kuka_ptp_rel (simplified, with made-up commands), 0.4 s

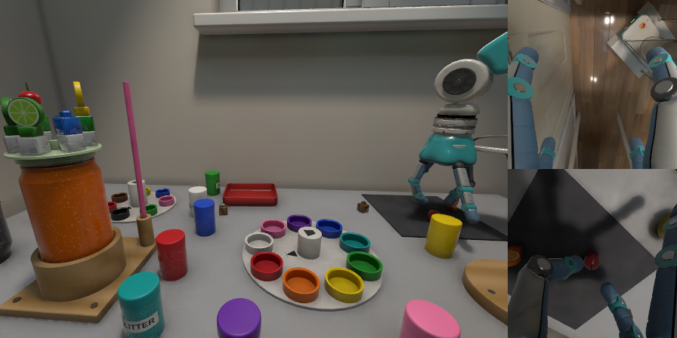R joints 68 125 -103 115 101 -53 -42, 218 -605 54, 0 -1 -100, 77 64 -1, 29, tips 0 -21 123, 91 0 113, 0 22 123, -93 0 111. L joints 96 71 -52 107 -64 113 -25, 388 266 340, 0 0 -100, 0 -100 0, 126, tips 0 73 123, 73 0 123, 0 -73 123, -73 0 123. Torso joints 396. Base. Head -42 16. Camera 146 -62 235, 71 -64 -28, -67 -74 0

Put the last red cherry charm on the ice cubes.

R: PTP_REL {A1 -1.55, A2 -2.20, A3 -2.45, A4 -0.81, A5 -1.05, A6 4.82, A7 -0.96}
R: GRIP(22.0)
R: SET_thumb({thumb_x 0.0, thumb_y 4.1, thumb_z 0.0})
R: SET_index({index_x 1.8, index_y 0.0, index_z -1.1})
R: SET_middle({middle_x 0.0, middle_y -4.1, middle_z 0.0})
L: PTP_REL {A1 -0.02, A2 0.06, A3 0.02, A4 0.04, A5 0.02, A6 -0.01, A7 -0.01}
